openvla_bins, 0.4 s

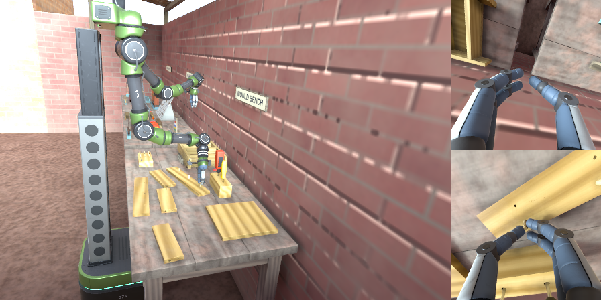R -136 182 1633, -9 94 32, -20 -33 92, 1, tips 0 -10 146, 12 9 147, -12 8 146. L -264 -362 2329, -8 95 31, -51 -31 81, 9, tips 0 13 145, 12 -12 147, -12 -12 146. Base. Camera 745, 8 -95 -31

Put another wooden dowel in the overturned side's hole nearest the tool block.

127 129 128 128 128 128 0 128 128 128 128 128 128 128 128 128 128 128 128 128 128 128 18 128 128 128 128 128 128 128 128 128 128 128 128
